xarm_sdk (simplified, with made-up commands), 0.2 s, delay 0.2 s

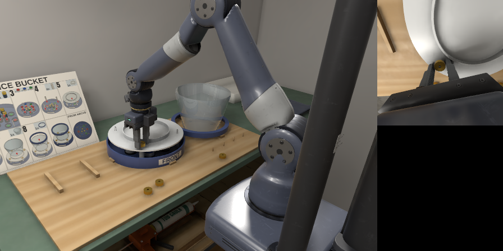R 526 94 98, 0 0 -100, 21 -98 0, 31. Base. Camera -206 607 583, 64 -64 -42, -69 -72 4
arm.set_servo_cartesian([525.9, 94.0, 98.4, 179.9, -0.2, 12.3])
arm.set_gripper_position(237)
base.move(0.0, 0.0, 0.0)

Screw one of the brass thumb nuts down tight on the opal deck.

arm.set_servo_cartesian([526.6, 93.8, 97.9, 180.2, 0.2, 60.4])
base.move(-0.1, 0.0, 0.0)
